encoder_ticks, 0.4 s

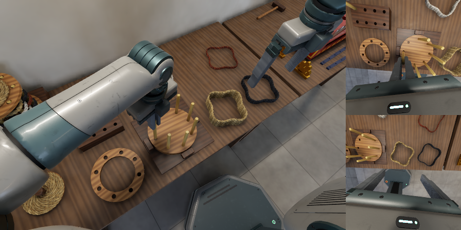R joints 107 25 -79 120 -67 98 -81, 439 -58 302, 0 0 -100, 0 -100 0, 128. L joints 113 54 -111 124 99 -82 86, 496 281 171, 0 1 -100, 34 -94 -1, 11. Torso joints 667. Base. Camera 267 362 701, 39 -24 -89, -45 -89 5
3262,2332,1155,3418,1280,3162,1121,128,3331,2667,788,3456,3179,1118,3026,11,667,0,0,2048

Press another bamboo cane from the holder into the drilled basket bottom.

3262,2332,1155,3418,1280,3161,1121,128,3323,2667,786,3453,3174,1124,3025,0,667,0,0,2048
